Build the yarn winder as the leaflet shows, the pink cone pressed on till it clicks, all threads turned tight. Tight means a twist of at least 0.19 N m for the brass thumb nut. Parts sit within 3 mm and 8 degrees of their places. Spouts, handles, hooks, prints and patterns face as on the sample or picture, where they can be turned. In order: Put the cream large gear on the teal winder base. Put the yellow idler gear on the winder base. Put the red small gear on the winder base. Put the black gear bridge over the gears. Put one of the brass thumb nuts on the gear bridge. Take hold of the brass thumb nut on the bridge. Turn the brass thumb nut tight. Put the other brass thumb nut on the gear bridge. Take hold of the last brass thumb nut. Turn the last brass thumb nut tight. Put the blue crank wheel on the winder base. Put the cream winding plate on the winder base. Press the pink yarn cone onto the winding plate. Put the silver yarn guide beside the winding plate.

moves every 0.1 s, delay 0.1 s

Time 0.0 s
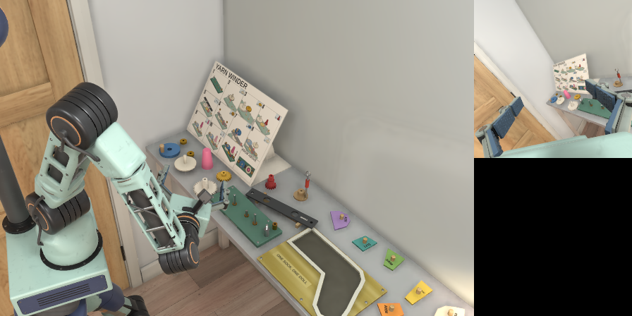C539 R475705486506509599595529491138e435618429

hold
B505501500
B518504500
B533508500
B541510500
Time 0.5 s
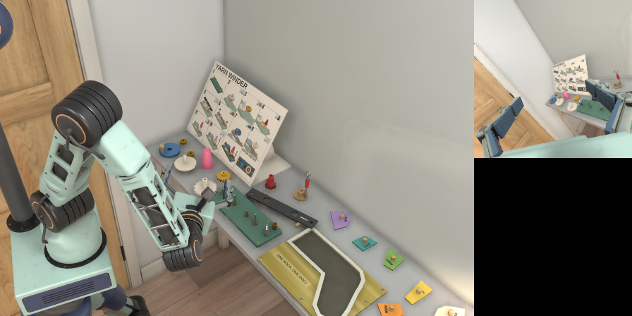C539 R479705489507509599595529491138e438618430

B539509500
B528507500
B512503500
hold
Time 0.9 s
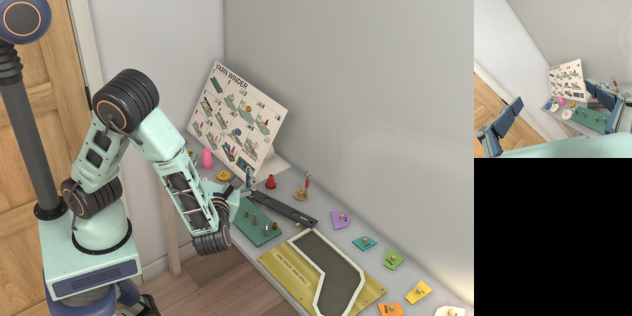C539 R492705498506510599595530491138e451618440

hold
hold
hold
hold
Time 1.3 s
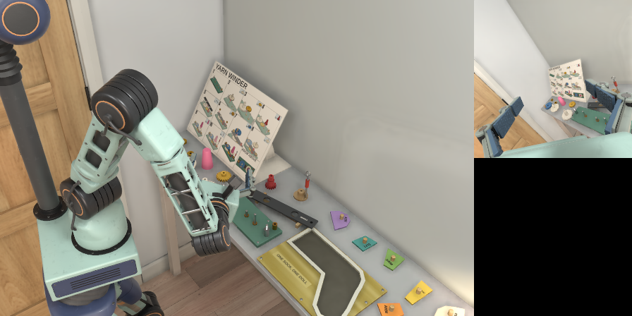C539 R491705498506509599595529491138e451618440

R503503506499501501460
R507506513498501502460
R512511525497502503460
R518516535495503505460
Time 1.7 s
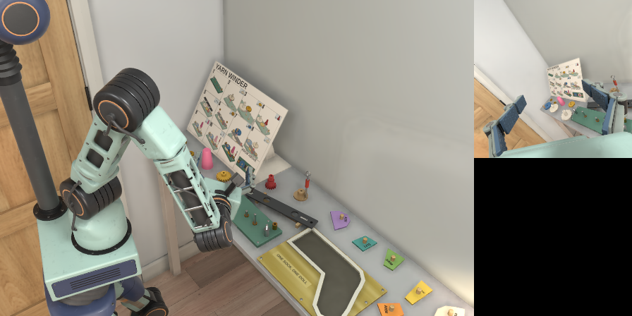C539 R493707502507512599594531489122e452619441

R521520543493504506460
R523522548492505506460
R521523549491505506460
R520525550489505506472
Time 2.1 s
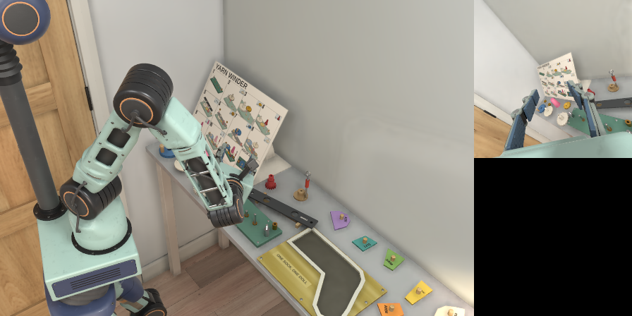C539 R503716521511522597591538481064e459620447

R518526549488505505500
R514527549486505505500
R509530549484505504500
R504533548483505503500
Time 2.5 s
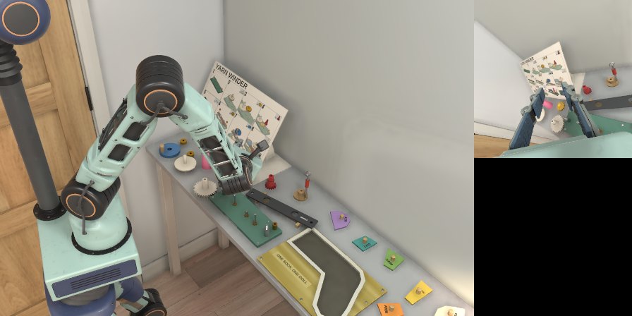C539 R510729542513542590586541469043e465621458

R494536544481505502500
R483537539478504501500
R470536529478502499500
R460534517480501498500
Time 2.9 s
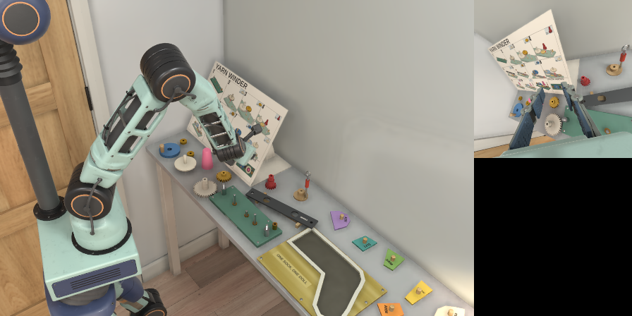C539 R506745561516566573583531454043e467623473

R458529508482501498500
R463523505485500497500
R465522503487499497500
R466522503488499497500
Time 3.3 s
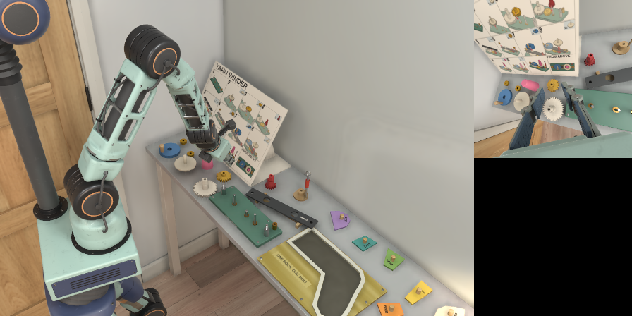C539 R490757564519582555584515448044e457621491

R467522503488499496500
R471520503490499496500
R479516503493499497500
R489511501496500498500
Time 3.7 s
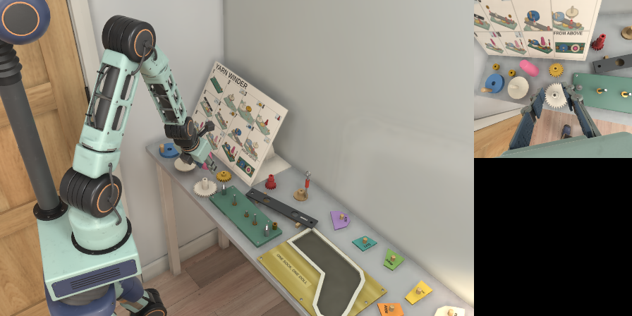C539 R477766565523588541585502448044e442622509

hold
hold
R500500500
hold
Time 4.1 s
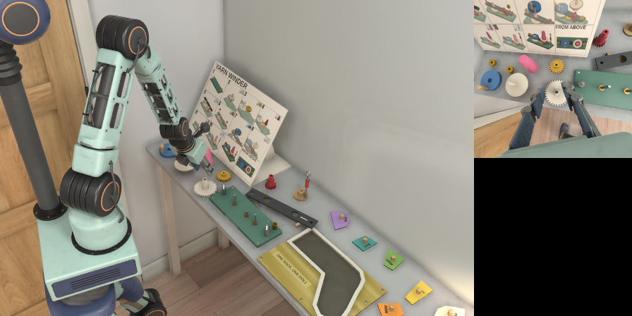C539 R476767565524589539585500447043e437623514

R500500500499500500490
R500501500499503501500
R500502499500507501500
R499503498500511500500
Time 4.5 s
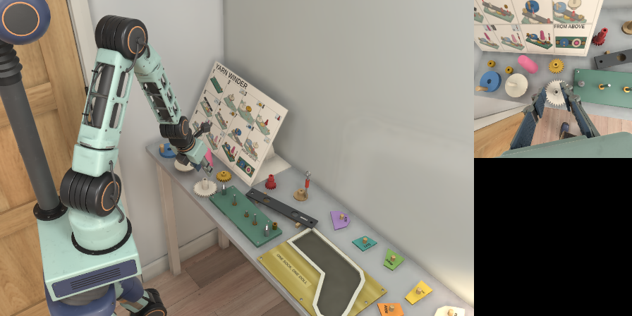C539 R476768565525589538583500444033e437623515

R499506498499514500500
R500511498499514500500
R501519498499511500500
R500527499500506500500e482525531
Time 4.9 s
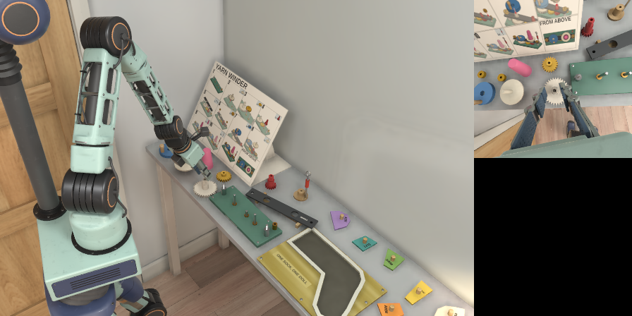C539 R476771565531590532571500430034e426627522

R500529499e486528530
R500523500e491522522
R500514500
R499506499
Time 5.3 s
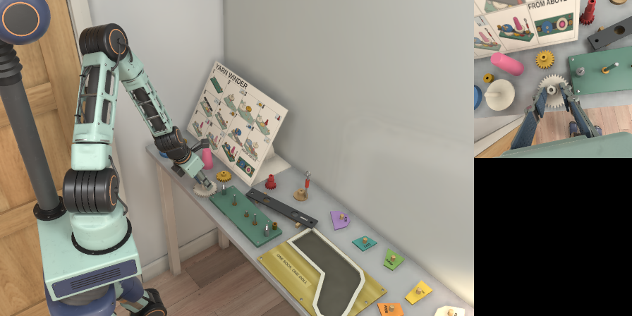C539 R476782564532589531569500427034e420637534

hold
hold
hold
R501500501
R501500502500501500478e495502502
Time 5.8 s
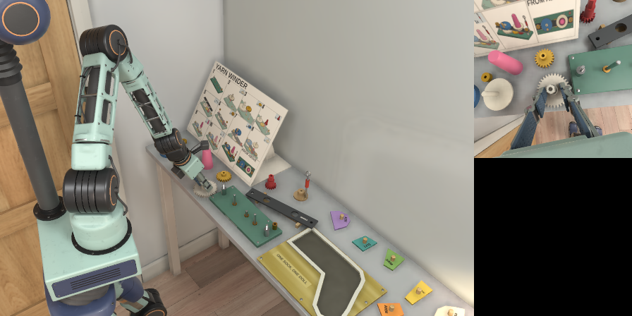C539 R476783564533589531569500427034e420639536

Re494503503
R500500500500500499500
hold
hold
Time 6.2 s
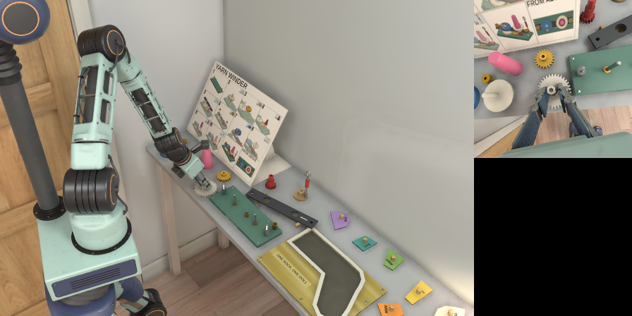C539 R476783565533589531568500427023e418639537

hold
hold
hold
R500493500
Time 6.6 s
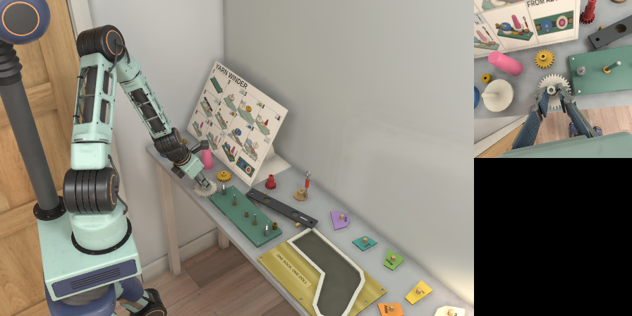C539 R476783565533589531568500427022e418640537

R500484500e497487489
R501471500e494477478
R504460498e498469468
R512458491e511465460
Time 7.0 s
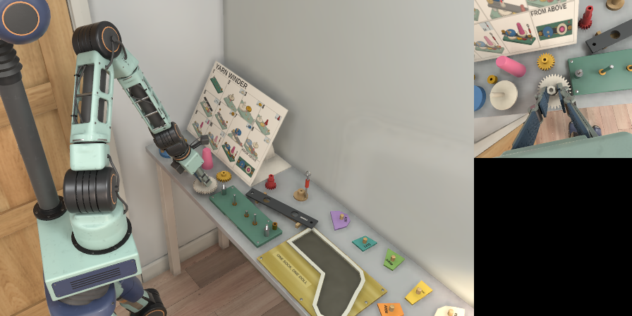C539 R476776565533589531568500427022e416634531

R522463482500499500500
R532480474
R537495470
R537506470500499499500
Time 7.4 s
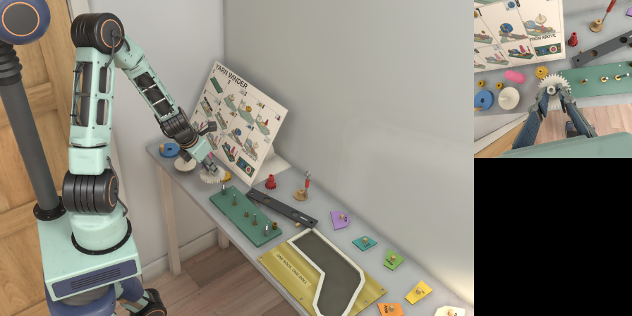C539 R485761557533589531569500428022e425621515

R534510472
R523511481
R513509489
R506504495
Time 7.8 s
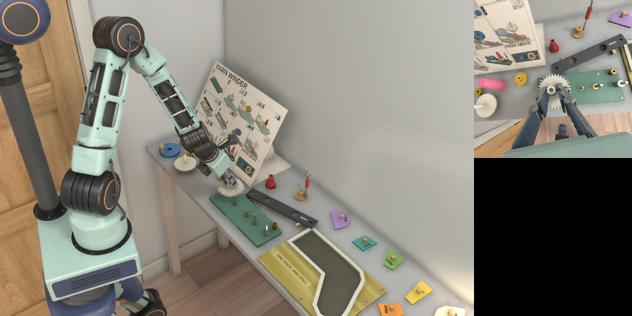C539 R498765545532589531570500428022e435624516

hold
R500500500
hold
hold
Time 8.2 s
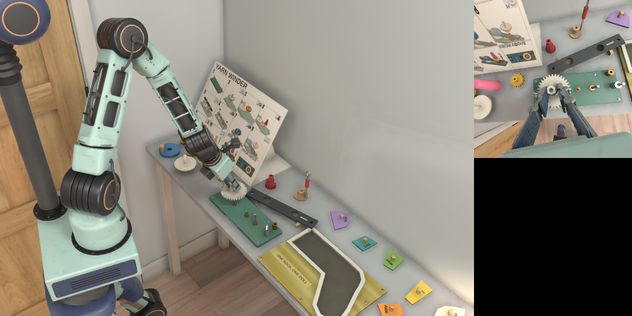C539 R499766544533589531570499428022e436625518

R501500499500498501500
R502501498500495502500
R503504498500495502500
R502507499500496501500
